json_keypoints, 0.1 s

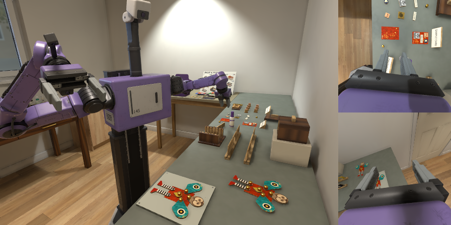R 430 -371 383, 87 11 -48, 13 -99 -1, 94. L 218 563 150, -9 48 -88, 98 20 1, 35. Base. Camera 897 -481 472, -74 60 -29, 64 77 -4
{"right": {"points": [326.4, -384.5, 441.2, 423.2, -314.2, 383.5, 437.7, -427.3, 382.7]}, "left": {"points": [228.6, 505.6, 254.9, 244.9, 568.0, 150.1, 190.9, 557.3, 149.7]}, "base": [0.0, 0.0, 0.000]}

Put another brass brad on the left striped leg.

{"right": {"points": [326.2, -384.6, 441.1, 423.1, -314.4, 383.5, 437.6, -427.4, 382.7]}, "left": {"points": [191.8, 528.5, 205.7, 198.9, 594.0, 101.7, 146.7, 576.6, 101.7]}, "base": [-0.1, 0.0, 0.000]}
